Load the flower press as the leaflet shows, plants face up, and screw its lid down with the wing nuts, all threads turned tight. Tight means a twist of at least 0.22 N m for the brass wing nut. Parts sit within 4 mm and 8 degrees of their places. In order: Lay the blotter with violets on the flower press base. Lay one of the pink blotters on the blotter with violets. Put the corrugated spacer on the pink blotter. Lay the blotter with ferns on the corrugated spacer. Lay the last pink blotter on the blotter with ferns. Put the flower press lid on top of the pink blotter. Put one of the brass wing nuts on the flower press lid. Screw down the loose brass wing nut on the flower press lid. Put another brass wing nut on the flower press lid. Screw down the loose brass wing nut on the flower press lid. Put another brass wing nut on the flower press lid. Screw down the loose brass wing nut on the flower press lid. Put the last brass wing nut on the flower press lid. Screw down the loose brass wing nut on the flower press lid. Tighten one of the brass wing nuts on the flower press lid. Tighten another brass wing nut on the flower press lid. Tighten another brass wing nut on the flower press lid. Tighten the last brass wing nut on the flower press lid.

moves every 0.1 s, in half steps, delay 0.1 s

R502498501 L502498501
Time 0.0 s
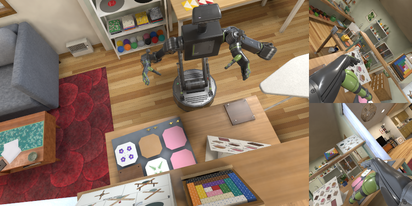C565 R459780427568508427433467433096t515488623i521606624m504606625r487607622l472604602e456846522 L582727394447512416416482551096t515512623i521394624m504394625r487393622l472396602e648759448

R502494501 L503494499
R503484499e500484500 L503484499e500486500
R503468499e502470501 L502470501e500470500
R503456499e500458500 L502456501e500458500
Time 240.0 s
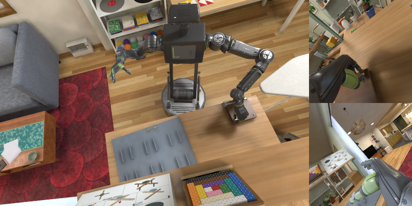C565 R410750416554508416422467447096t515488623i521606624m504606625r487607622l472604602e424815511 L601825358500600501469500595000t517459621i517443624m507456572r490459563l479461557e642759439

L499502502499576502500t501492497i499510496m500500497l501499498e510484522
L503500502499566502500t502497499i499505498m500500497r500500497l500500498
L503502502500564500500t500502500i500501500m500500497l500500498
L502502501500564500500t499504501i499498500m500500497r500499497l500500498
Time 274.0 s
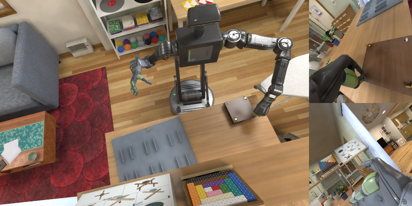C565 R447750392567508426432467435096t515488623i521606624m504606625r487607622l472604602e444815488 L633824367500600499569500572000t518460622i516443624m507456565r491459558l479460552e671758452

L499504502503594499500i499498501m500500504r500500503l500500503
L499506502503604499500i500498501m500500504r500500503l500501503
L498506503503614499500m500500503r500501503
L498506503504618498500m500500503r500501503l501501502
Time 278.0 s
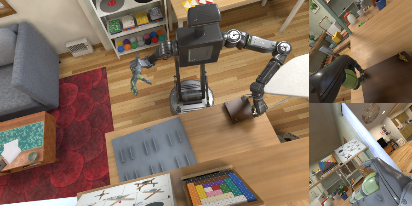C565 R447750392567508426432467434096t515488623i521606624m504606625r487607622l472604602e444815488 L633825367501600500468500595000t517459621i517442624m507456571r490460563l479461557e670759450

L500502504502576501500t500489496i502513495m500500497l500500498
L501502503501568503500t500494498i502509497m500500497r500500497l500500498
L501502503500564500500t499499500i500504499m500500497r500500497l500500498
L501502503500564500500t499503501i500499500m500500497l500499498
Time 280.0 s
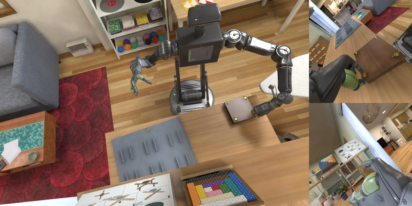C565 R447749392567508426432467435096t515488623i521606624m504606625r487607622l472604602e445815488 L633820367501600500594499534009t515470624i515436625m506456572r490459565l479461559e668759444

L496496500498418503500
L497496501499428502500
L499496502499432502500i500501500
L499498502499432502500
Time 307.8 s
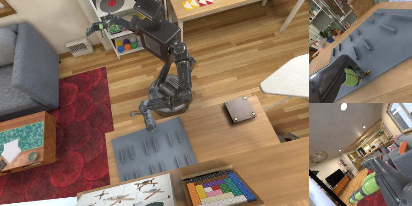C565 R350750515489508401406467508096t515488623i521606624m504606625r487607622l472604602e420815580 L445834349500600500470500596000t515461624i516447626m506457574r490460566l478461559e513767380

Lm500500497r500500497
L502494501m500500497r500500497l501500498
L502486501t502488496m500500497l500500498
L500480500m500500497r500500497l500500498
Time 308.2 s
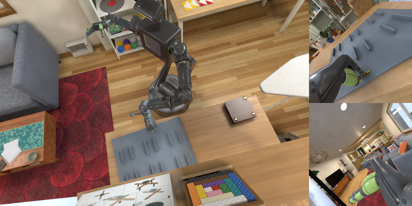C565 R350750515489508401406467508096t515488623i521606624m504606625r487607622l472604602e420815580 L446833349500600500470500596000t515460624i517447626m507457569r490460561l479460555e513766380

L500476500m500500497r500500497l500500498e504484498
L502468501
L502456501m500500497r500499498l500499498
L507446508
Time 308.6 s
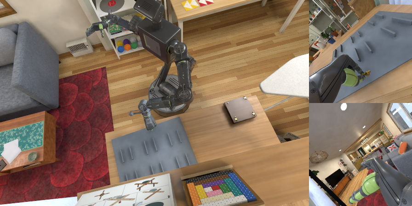C565 R349750515489508401406467508096t515488623i521606624m504606625r487607622l472604602e420815580 L445827349500600500471500596000t515460624i517447626m507457566r490460558l479460553e514763379

L517442519
L531454530500498500500m500499498r499499499l500499499
L540476539
L539494541
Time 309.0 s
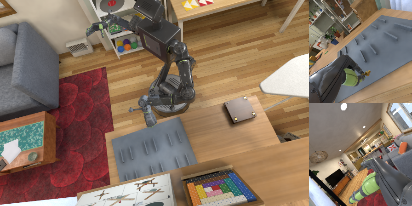C565 R349750515489508401406467508096t515488623i521606624m504606625r487607622l472604602e420815580 L449818352500600500470500595000t515460624i517447626m507456564r490459557l478459552e518760379

L532502532m500499500r500499499e528496504
L520502521e517496503
L508500509e509496501
hold
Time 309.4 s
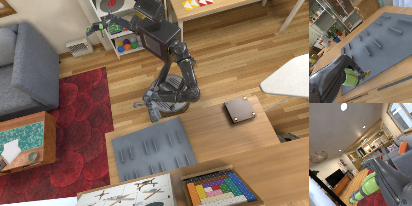C565 R350750515489508401406467508096t515488623i521606624m504606625r487607622l472604602e420815580 L456817359500600499470500595000t515460624i517447626m507455563r490458556l478459551e524760380

L500498500
hold
B499501503
B496504511
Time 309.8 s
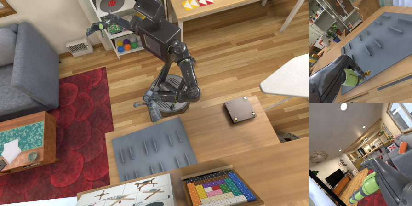C565 R350750515489508401406467508096t515488623i521606624m504606625r487607622l472604602e419815580 L456817359500600500470500595000t515460624i517447626m507455563r490458556l478459551e525759380

B493508524
B489513537
B485517548
B481520557
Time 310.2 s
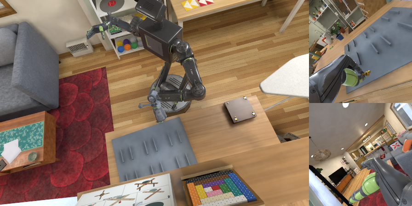C565 R354750504498508400405468500096t515488623i521606624m504606625r487607622l472604602e419815574 L472818358500600500462500592000t515460624i517447626m507455563r490458556l478459551e544759386

B478522565
B476524571
B475525575
B475526577
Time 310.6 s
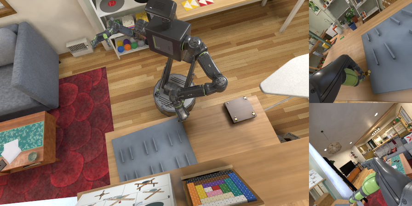C565 R368750484515508401407467484096t515488623i521606624m504606625r487607622l472604602e419815565 L510818360500600500447500585000t515460624i517447626m507455563r490458556l478459551e571759398

B475526577
B475525575
B477523570
B480521563
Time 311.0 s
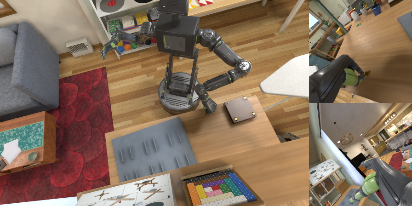C565 R391750460537508407413467463096t515488623i521606624m504606625r487607622l472604602e422815551 L557818372500600500429500570000t515460624i517447626m507455563r490458556l478459551e608759423

B482518554
B486515544
B490511532
B494508521
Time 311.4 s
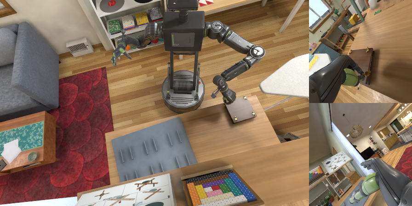C565 R411749447552508415421467449096t515488623i521606624m504606625r487607622l472604602e426815541 L590818388500600500418500557000t515460624i517447626m507455563r490458556l478459551e631759447

B497503509
hold
hold
hold
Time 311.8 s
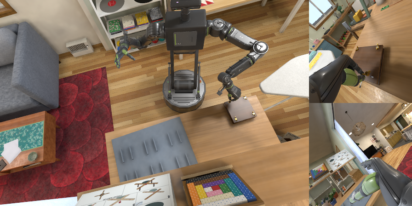C565 R415750444555508417423467446096t515488623i521606624m504606625r487607622l472604602e427815539 L596818393500600500416500554000t515460624i517447626m507455563r490458556l478459551e636759453

hold
hold
L498504503499500495500
L492508507496500491500t503488496i502511496r500499499
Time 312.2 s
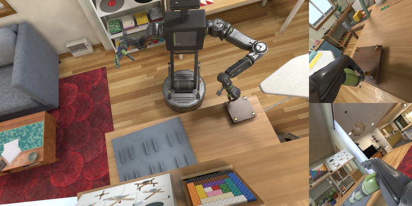C565 R415750444555508417423467446096t515488623i521606624m504606625r487607622l472604602e427815539 L596818392501600500416501554000t515460624i517447626m507455563r490458556l478459551e635760452

L489510507496500491500
L491506504496500491500
L496502502
hold
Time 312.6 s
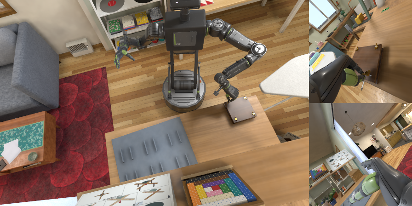C565 R415750444555508417422467446096t515488623i521606624m504606625r487607622l472604602e427815539 L594820393507600497416507554000t516460624i517447626m507455563r490457556l478459551e633761450

L502500501
hold
hold
L501502503
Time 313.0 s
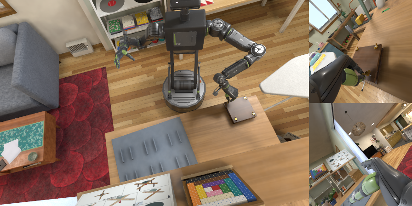C565 R415750444555508417423467446096t515488623i521606624m504606625r487607622l472604602e427815539 L594820393508600497416508554000t516460624i517447626m507455563r490457556l478459551e633761450

L501506503501500498500
L502506501
L503506502
L503506502
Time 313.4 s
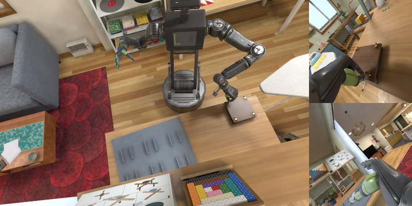C565 R415750444555508417423467446096t515488623i521606624m504606625r487607622l472604602e427815539 L594821393509600497416509554000t516460624i517447626m507455563r490457556l478459551e633762450

L503506502
L502504501
L499504502
L499506502
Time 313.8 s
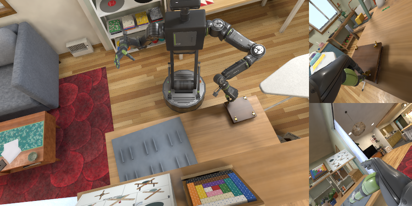C565 R415750444555508417423467446096t515488623i521606624m504606625r487607622l472604602e427815539 L595823394508600497416508554000t516460624i517447626m507455563r490457556l478459551e633762450

L500506500t502491497i501509497
Lt500497499i500503499
Lt500501500i500499500
Lt500503500i500497500
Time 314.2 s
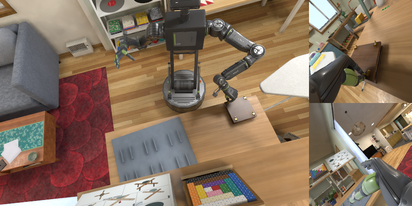C565 R415750444555508417423467446096t515488623i521606624m504606625r487607622l472604602e427815539 L595824393508600497416508554000t515461625i517446626m507455563r490457556l478459551e633763450

Lt500505500i500495500
Lt500510499i499489499m500502503r500502504l500500503
Lt500507500i499492500m500501503r500501503l500501503
Li499495500m500501507r500502507l501502506
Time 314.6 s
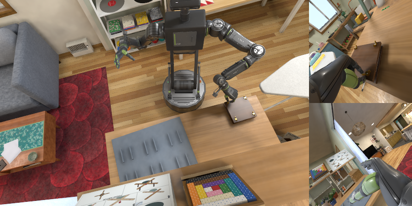C565 R415750444555508417423467446096t515488623i521606624m504606625r487607622l472604602e427815539 L595824393508600497416509554005t515468624i516439625m507456565r490458558l478459552e633763450

Lm500500504r500501504
Ll500500503
Lm500500502r500500502l500500502
Lr500500502l500500502
Lm500500502r500500502
L500500500502508501500m500500502r500500502
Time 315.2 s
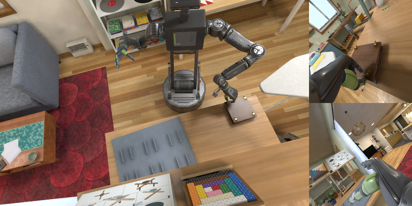C565 R415750444555508417423467446096t515488623i521606624m504606625r487607622l472604602e427815539 L595824393508600497416509554009t515470625i516436626m507457570r490460564l478461558e633763450

L496500495505546507500m500500502
L491500488509590517500t500499500i500502500m499500503
L493498489506612513500t500494498i500506498m499500501e558474580
L495496493501614505500t500499500i500502500m500500501e548474574
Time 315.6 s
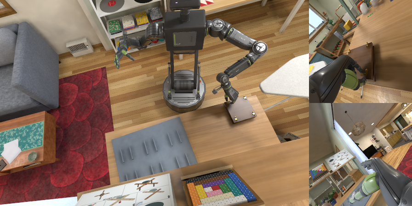C565 R415750444555508417423467446096t515488623i521606624m504606625r487607622l472604602e427815539 L593825392501600501447500585008t515470625i516437626m506457573r490460566l478461559e642759461

L495496497499600502500t500499500m500500501e535480559
L496498500497588501500
L497498501497580501500
L500498500499572502500i500503499
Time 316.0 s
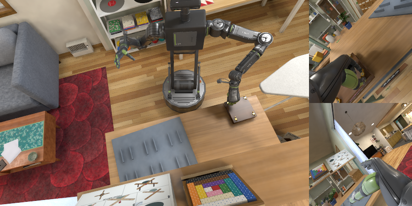C565 R415750444555508417423467446096t515488623i521606624m504606625r487607622l472604602e427816539 L593824391500600501508499600006t515468624i515436626m506457574r490460566l478461559e646757469

L500498500500566500500
L500498500498564499500i500504499
L499498502498564499500t499500500
L499498502500566500500
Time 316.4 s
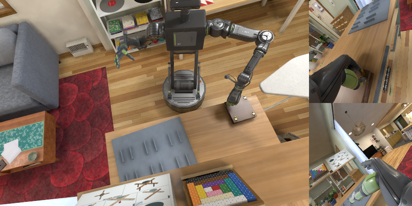C565 R415750444555508417423467446096t515488623i521606624m504606625r487607622l472604602e427816539 L593825391500600500556500583007t516468624i515437626m506457574r490460566l478461559e647756471

L499498502500566500500i501505499
L499498502500572500500
L499498502500586500500t499500500
L499498502500598500500
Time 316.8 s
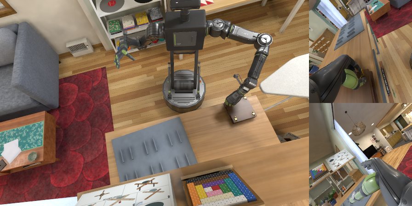C565 R415750444555508417423467446096t515488623i521606624m504606625r487607622l472604602e427816539 L593824390500600500592500539006t515468624i515438626m506457574r490460566l478461559e643759463

L499500502498608499500
L498500503499612497500i500504498e431510414
L498498503501614498500t499499500
L501496503501604498500t499502500i500500499
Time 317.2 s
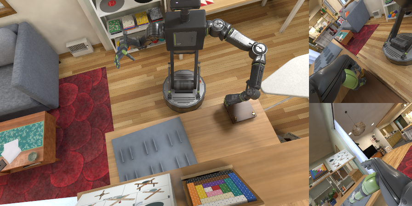C565 R415750444555508417422467446096t515488623i521606624m504606625r487607622l472604602e427815539 L592825390500600500596500471006t515469625i515439625m506457574r490460566l478461559e633762450

L502490504500528500500t499503500
L502482504500438500500i500498500e548488541
L504476505500390500500i499497501e580480578
L502472504500382500500t501500500i499497501e579480591
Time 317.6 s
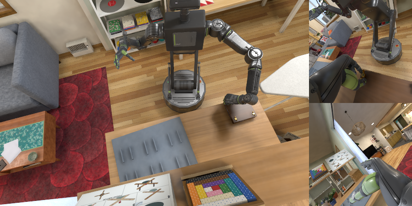C565 R415750444555508417422468446096t515488623i521606624m504606625r487607622l472604602e427816539 L592823390500600500588500452009t514471625i516439624m506457575r490460566l478461559e630762446

L501478503499386502500i500497501e566482586
L497490501499392502500e553482581
L497494501498404503500t500499500i500499500e538482566
L497496501498418503500
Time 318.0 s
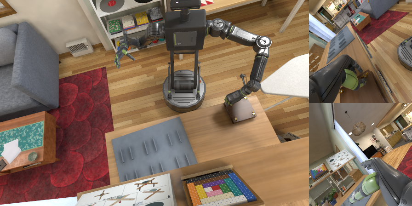C565 R415749445555508417423467446096t515488623i521606624m504606625r487607622l472604602e427815539 L593819391501600501594499533010t515472625i516436626m506457575r490460566l478461559e643757464

L499498502499428502500i500501500
L496498502502432501500
L497498501501432503500
L497498501499432502500
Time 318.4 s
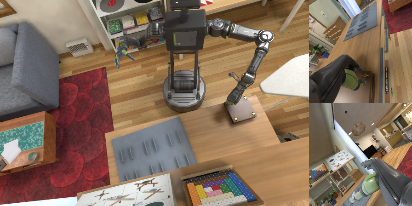C565 R415750444555508417423467446096t515488623i521606624m504606625r487607622l472604602e427815539 L593820391500600501562499578009t515471625i516436626m506457575r490460566l478461559e647755472

L499500502500430500500
L500498500500424500500
L499498497500416500500
L499498497500408500500
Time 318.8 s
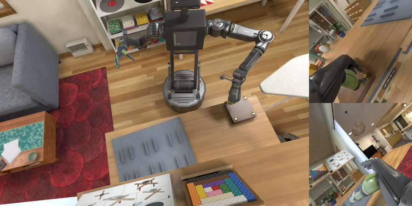C565 R415750444555508417423467446096t515488623i521606624m504606625r487607622l472604602e427815539 L593819391500600500506500600009t515471625i516437626m506457575r490460566l478461559e646756469

L499498497500396500500
L501498498500386500500e447512416
L501500498500380500500
L501500498503384499500
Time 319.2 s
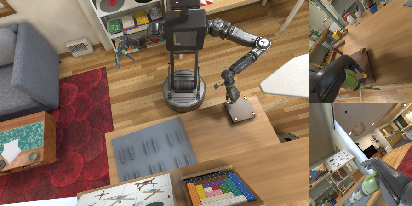C565 R415750444555508417423467446096t515488623i521606624m504606625r487607622l472604602e427815539 L593819391499600500443500582009t515471625i516437626m506457575r490460566l478461559e640759458

L499502502503424499500
hold
hold
hold
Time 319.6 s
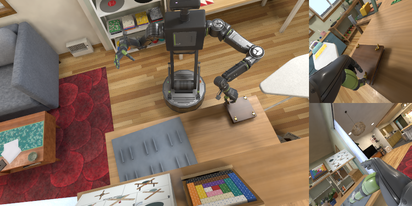C565 R415750444555508417422467446096t515488623i521606624m504606625r487607622l472604602e427815539 L592820390500600500408500539009t515471625i516437626m506457575r490460566l478461559e630762447

hold
L499518502500498500500e496500495
L500534504500506500500t500498500i500501500
L500524504500550500500t500493498i500506498m500500499
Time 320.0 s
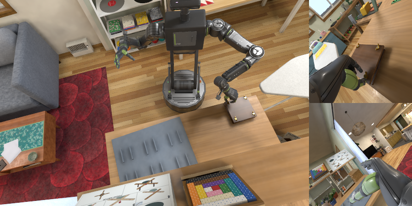C565 R415750444555508417423467446096t515488623i521606624m504606625r487607622l472604602e426816539 L592822391500600500408500539009t515471625i516437626m506457575r490460566l478461559e630762447

L501506503500594500500t500499500i500501500m500500499
L502498504500616500500t500494498i500506498
L502498504500618500500t501490497i502511497m500500497r500500497l501500498e563474587
L501498503498610499500t500486495i503515495
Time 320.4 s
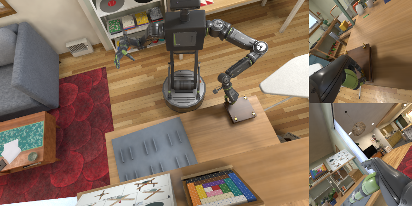C565 R415750444555508417423467446096t515488623i521606624m504606625r487607622l472604602e426816539 L592825391500600501443499582005t516467624i515438625m506457574r490460566l478461559e639761457

L499498502497598501500t499488496m500500497r500500497l501500497
L498498503499588502500t499492497i502511496m500500497r500500497e523480543
L498498503499576502500t499494499i501510497m500500497l500500498
L499498502499566502500t500495499i501509497m500500497r500500497l500500498
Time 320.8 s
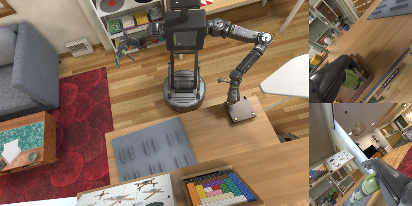C565 R415750444555508417423467446096t515488623i521606624m504606625r487607622l472604602e427815539 L593825391500600501514499599000t516464623i517440625m506456570r490460562l479460556e647756470

L500498500500564500500t500495499i501508498m500500497r500500497l500500498
L500498500500564500500t500497499i501506498m500500497l500499498
L500498500498562499500t499500500i500503499m500500497r500499498l500499498
L500498500498562499500t499501500i500502499m500499499r499498500l500499499
